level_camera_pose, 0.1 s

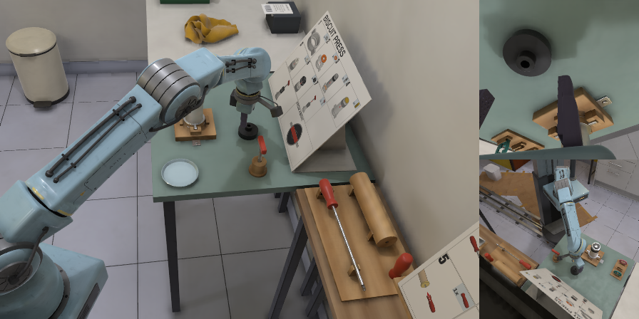R 80 813 889, 0 100 -1, -30 0 -95, 71. Base. Camera 1690, 6 74 67, 100 -8 0
R520703472500600499470500405071 B500500500

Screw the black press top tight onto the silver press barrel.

R522708472501600500477500403071
